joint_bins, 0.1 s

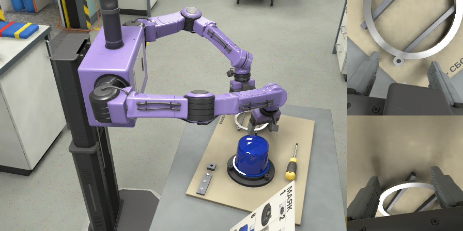R joints 94 7 65 54 100 81 83, 596 -8 887, -10 24 -97, -93 -37 0, 78. L joints 89 46 79 98 -67 -75 3, 536 141 888, 9 -25 -96, -93 -37 0, 78. Torso joints 753. Base. Camera 388 -1187 1864, -9 79 -61, 100 9 -3

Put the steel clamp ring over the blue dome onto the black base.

128 127 128 127 128 128 129 213 128 126 128 127 128 128 128 213 128 128 128 128
